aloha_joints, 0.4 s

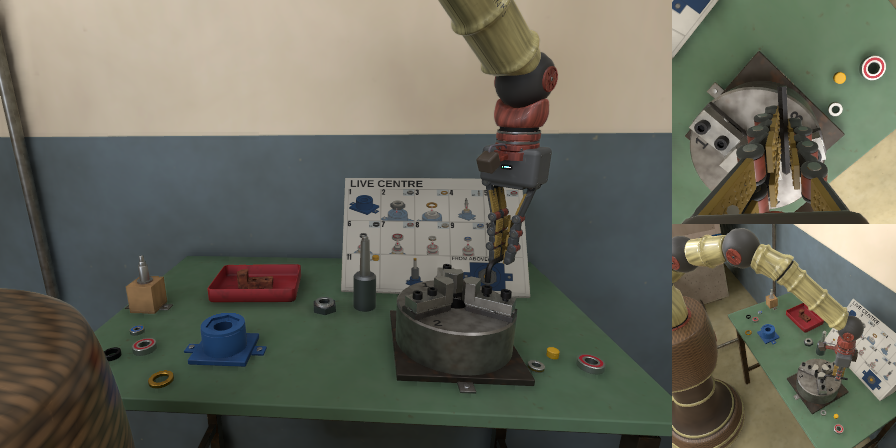R joints 42 50 13 62 2 53 -8, 613 -504 929, 5 0 -100, -58 -82 -3, 6. Torso joints 274. Base. Camera -81 -373 1168, 93 22 -28, 23 -97 -1
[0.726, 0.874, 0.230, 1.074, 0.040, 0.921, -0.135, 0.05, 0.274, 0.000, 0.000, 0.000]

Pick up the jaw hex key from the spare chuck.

[0.730, 0.864, 0.238, 1.090, 0.037, 0.917, -0.139, 0.00, 0.274, 0.000, 0.000, 0.000]
